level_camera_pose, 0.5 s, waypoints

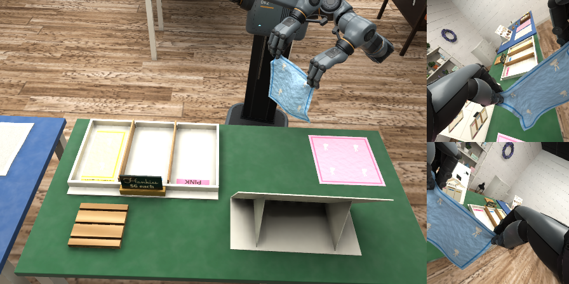R 277 721 1114, -20 96 -18, -73 -27 -62, 0, tips 17 39 125, 24 53 125, 6 52 126, -13 48 121. L 376 722 953, -17 98 -10, 85 20 49, 0, tips 15 -39 125, 24 -51 125, 6 -51 126, -13 -47 121. Base. Camera 1825, 3 74 67, 100 -4 0
R569680528480596482427473438000t500500500i500500500m500500500r500500500 L594680488483598490585520549000t500500500i500500500m500500500r500500500 B500500500

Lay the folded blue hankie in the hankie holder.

R569680528480596483427473438000t500514495i499490496m500495497 L593681487483598490585520549000t504484495i499508498m500507497 B590493410
